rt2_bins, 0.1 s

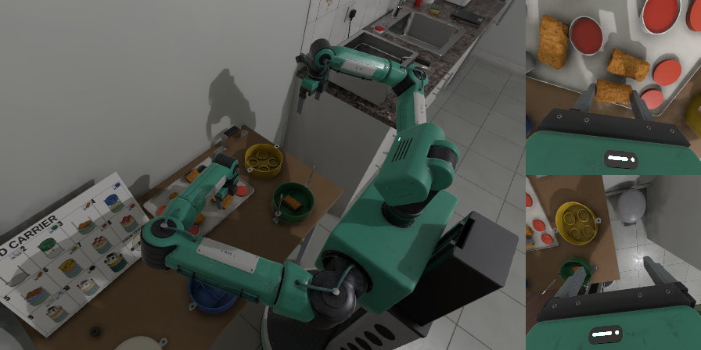R 525 -339 310, 0 0 -100, 0 -100 0, 110. L 572 75 42, 1 0 -100, 18 -98 0, 64. Base. Camera 93 538 1034, 36 -52 -78, -76 -65 8

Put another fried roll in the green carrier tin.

0 128 128 128 128 128 128 0 121 120 142 128 128 141 110 128 128 128
